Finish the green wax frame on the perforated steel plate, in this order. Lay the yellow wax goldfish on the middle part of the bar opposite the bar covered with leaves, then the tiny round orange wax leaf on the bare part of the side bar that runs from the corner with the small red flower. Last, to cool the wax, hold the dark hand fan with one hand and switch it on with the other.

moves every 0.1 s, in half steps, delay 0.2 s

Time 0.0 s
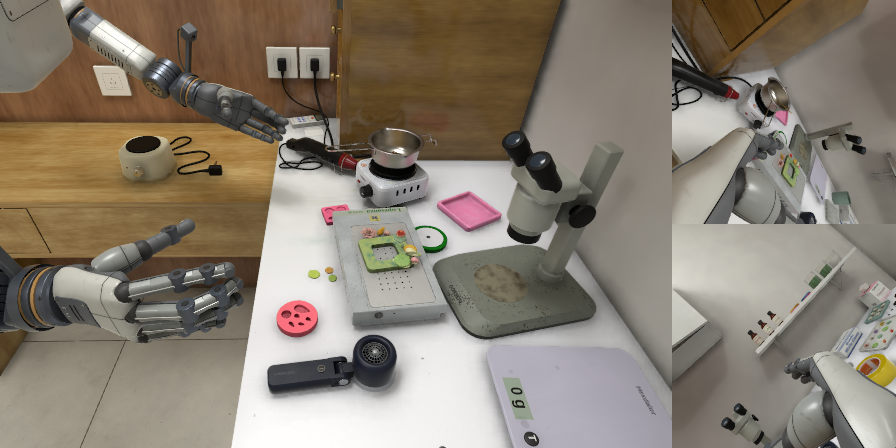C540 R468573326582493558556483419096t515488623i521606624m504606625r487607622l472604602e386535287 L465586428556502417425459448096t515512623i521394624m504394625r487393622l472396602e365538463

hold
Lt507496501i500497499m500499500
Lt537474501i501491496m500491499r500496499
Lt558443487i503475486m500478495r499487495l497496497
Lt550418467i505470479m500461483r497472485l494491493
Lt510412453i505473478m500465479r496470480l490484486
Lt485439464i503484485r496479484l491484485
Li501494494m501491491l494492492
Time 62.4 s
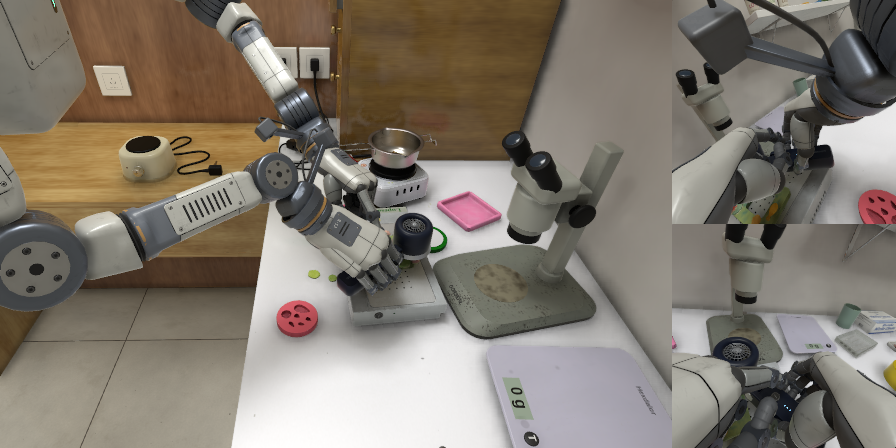C540 R517616366527591532584495445030t515524624i521572625m503567625r488564622l472567609e431570320 L507611377504590458417527549000t533422594i529390622m505460564r490462559l478462554e448541455

hold
hold
hold
hold
hold
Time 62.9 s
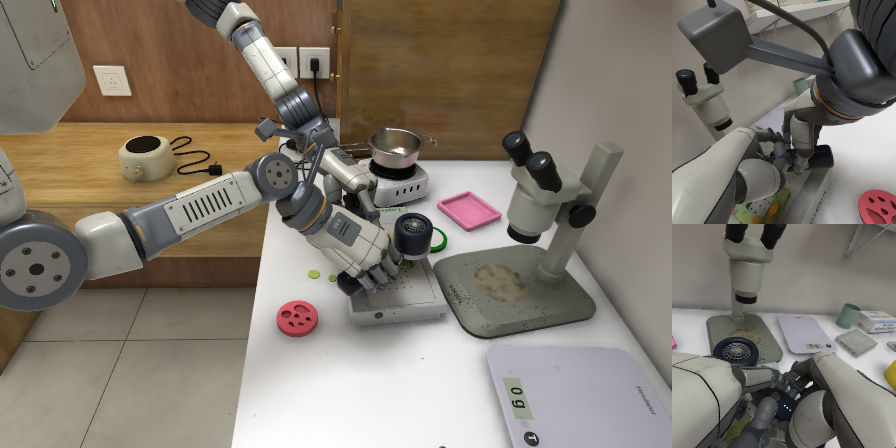C540 R517616366527591532584495445030t515524624i521572625m503567625r488564622l472567609e431570320 L507611377504590458417527549000t533422594i529390622m505460564r490462559l478462554e448541455

hold
hold
hold
hold
hold
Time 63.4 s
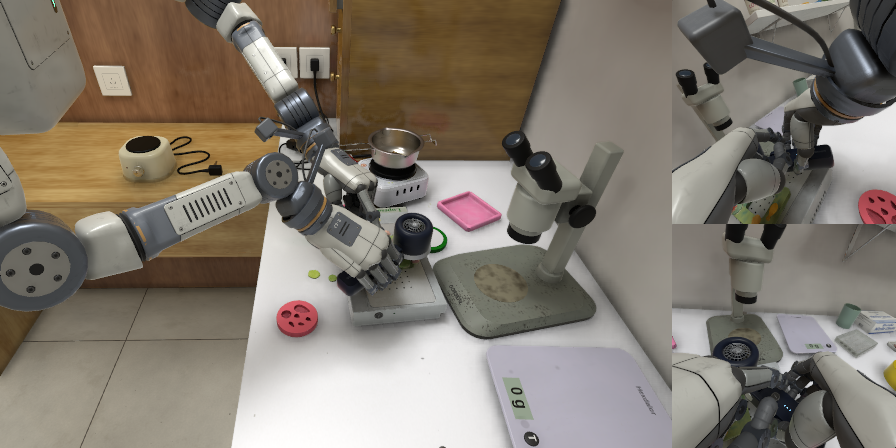C540 R517616366527591532584495445030t515524624i521572625m503567625r488564622l472567609e431570320 L507611377504590458417527549000t533422594i529390622m505460564r490462559l478462554e448541455

L489496512
R499498498 L476494528
R493498492500504500500 L460492548
R484500480498508501500 L447490561
R477502466496514501500 L438494571
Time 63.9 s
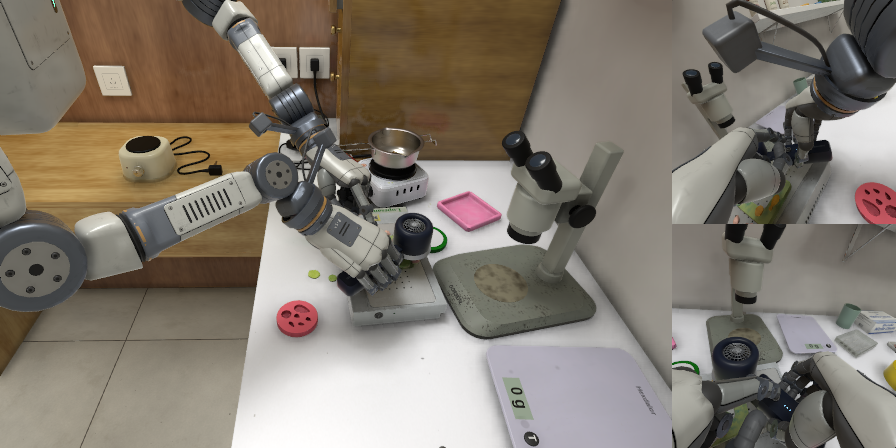C540 R517616366527591532584495445030t515524624i521572625m503567625r488564622l472567609e431570320 L503610381505590458417527549000t533422594i529390622m505460564r490462559l478462554e446541459

R471502455497518503500 L439500573
R464502447495522504500 L441504572
R460502442493524505500 L443504567
R460502442495524504500 L457504551
R460504440495524504500 L470504536
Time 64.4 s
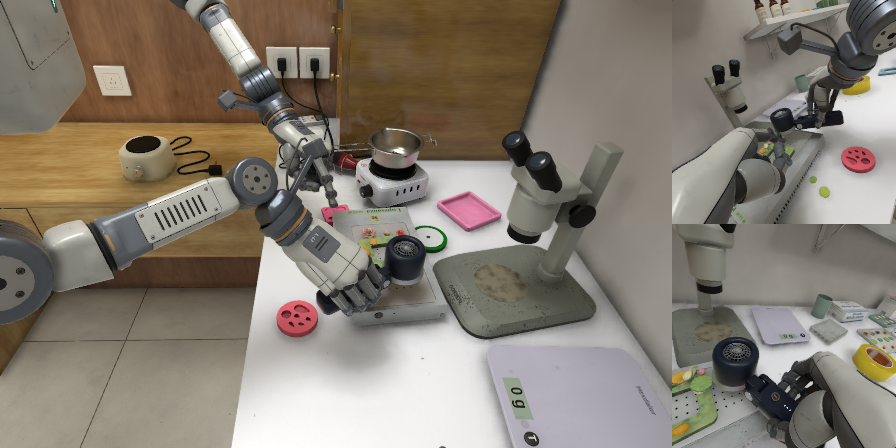C540 R509617355529593524574495433030t515524624i521572625m503567625r488564622l472567609e424570317 L488609400505590457417528549000t533422594i529390622m505460564r490462559l478462554e430538475

R462504439493524505500 L484502516
R462504441493524505500 L495500504
R464510447495522504500
R469520454495520504500
R478534468496514501500
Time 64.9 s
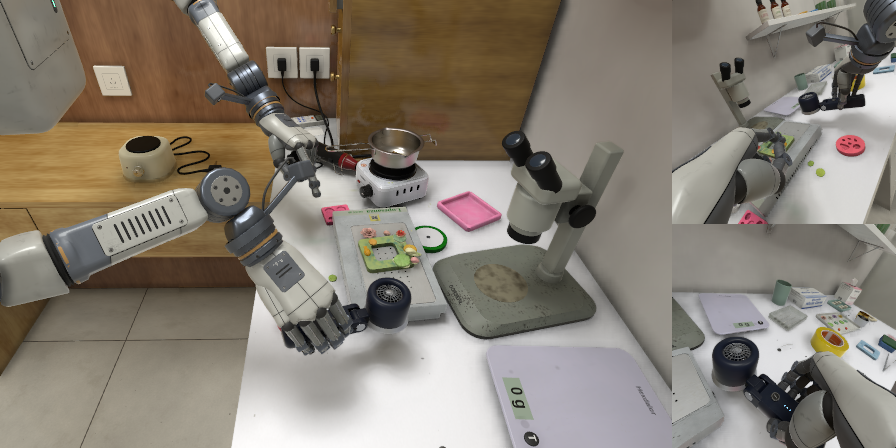C540 R499618338529595513557493418030t515524624i521572625m503567625r488564622l472567609e415570312 L482610407505590457417528549000t533422594i529390622m505460564r490462559l478462554e423535481

R487544481498508501500
R495550491
R499548498
R500538500
R500526500
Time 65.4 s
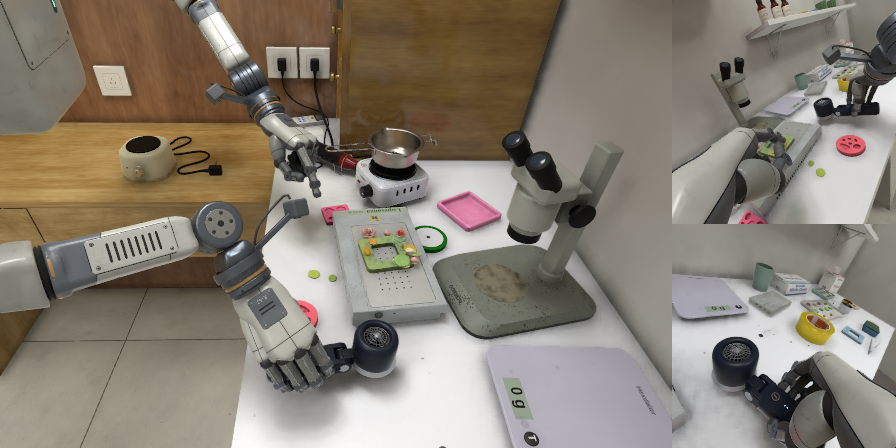C540 R494629331529595508550492414030t515524624i521572625m503567625r488564622l472567609e411570312 L482610407504590457417527549000t533422594i529390622m505460564r490462559l478462554e424535481

R500512500
hold
R500500500
hold
hold
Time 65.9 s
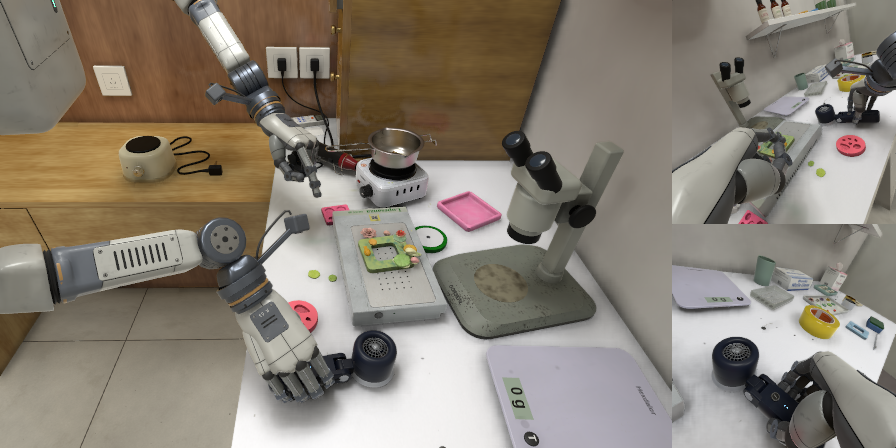C540 R494634331529595508550492414030t515524624i521572625m503567625r488564622l472567609e412571314 L482610407504590457417527549000t533422594i529390622m505460564r490462559l478462554e424535481

hold
hold
Ri498477492m502485494
hold
R500502500
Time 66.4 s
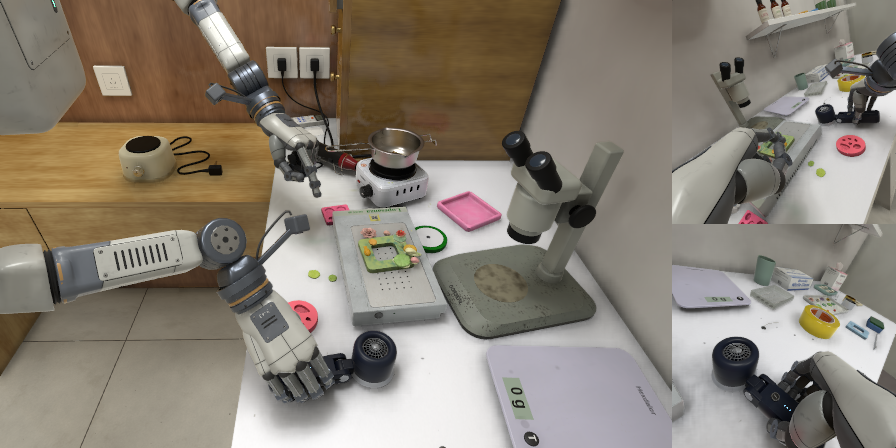C540 R494634331529595508550492414030t515524624i521572625m503567625r488564622l472567609e412571314 L482610407504590457417527549000t533422594i529390622m505460564r490462559l478462554e424535481

R500504500
R500506500i501479494
R500508500
R500508500
R502506499498500501500
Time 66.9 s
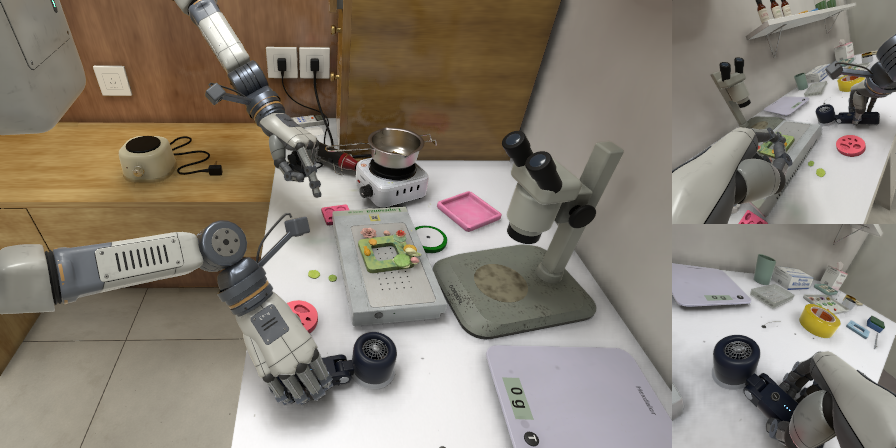C540 R494635331529595508550492414030t516524624i520572625m505567625r488564622l472567609e412571314 L482610407504590457417527549000t533422594i529390622m505460564r490462559l478462554e424535481

R502506499
R500498500500500500500
R498498501
hold
hold
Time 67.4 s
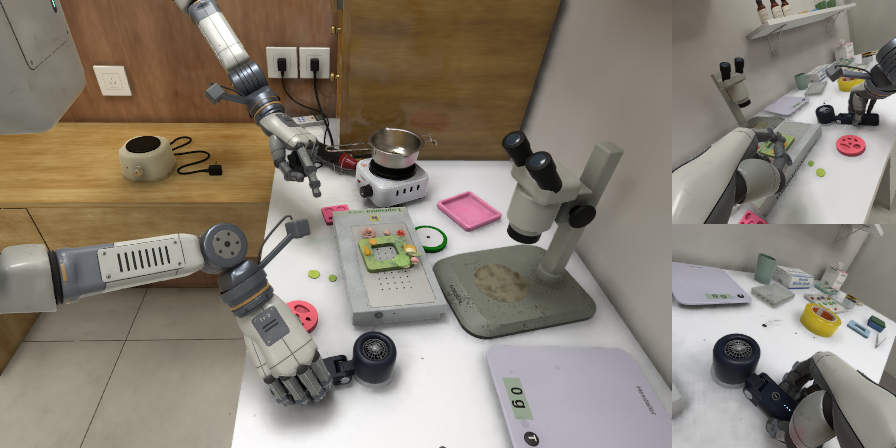C540 R494636331528596508550492414030t516524624i520572625m505567625r488564622l472567609e413571315 L482610407504590457417527549000t533422594i529390622m505460564r490462559l478462554e424535481

hold
hold
hold
hold
hold
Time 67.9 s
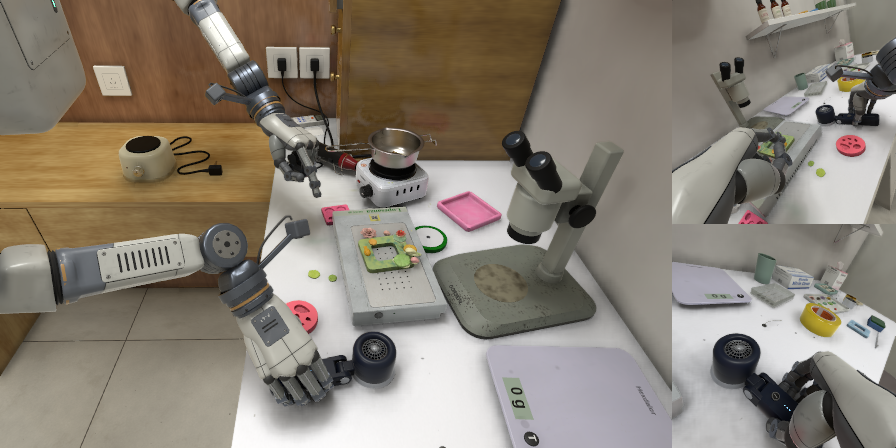C540 R494636331529596508550492414030t516524624i520572625m505567625r488564622l472567609e413571315 L482610407504590457417527549000t533422594i529390622m505460564r490462559l478462554e424535481

hold
R500500500t502527491i500484496m500489496
Rt500508498i500495499m500497499
Rt500499500i500501500m500501500r500501500l500501500
Rt500497500i500503500m500503500r500504500l500504500
